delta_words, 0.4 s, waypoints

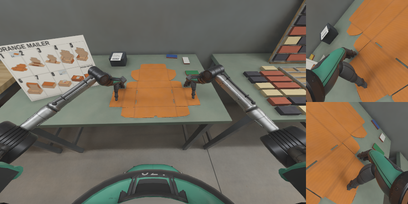R 235 481 465, 1 100 -8, -20 8 98, 96, tips 15 -12 123, 21 106 124, 4 106 125, -13 107 122, -28 104 102. L -213 482 450, -2 100 -8, -14 -8 -99, 96, tips 15 12 123, 21 -106 124, 4 -106 125, -13 -107 122, -28 -104 102. Base. Head 0 48. Camera 1340, 0 79 61, 100 0 0

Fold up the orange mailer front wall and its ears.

R left 8 down 5 near 13 tipaway 0t500500500i500500500m500500500r500500500 L right 9 down 4 near 13 tipnear 1t500500500m500498500 B500500500
